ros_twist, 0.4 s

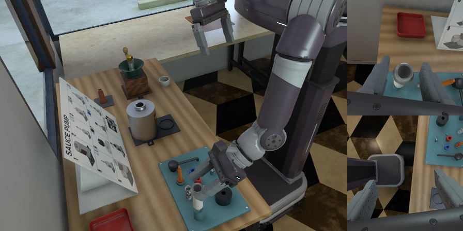R 359 17 376, -10 35 -93, 99 15 -5, 94. L 606 281 159, 75 -21 -63, -27 -96 1, 51. Base. Camera 809 615 743, -32 -69 -65, -87 48 -8

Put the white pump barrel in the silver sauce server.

right_twist: {linear: {x: 0.000, y: 0.000, z: 0.000}, angular: {x: 0.00, y: 0.00, z: 0.00}}
right_gripper: {position: 0.094}
left_twist: {linear: {x: 0.002, y: -0.001, z: -0.001}, angular: {x: -0.01, y: 0.01, z: 0.00}}
left_gripper: {position: 0.051}
cmd_vel: {linear: {x: 0.000, y: 0.000}, angular: {z: 0.000}}
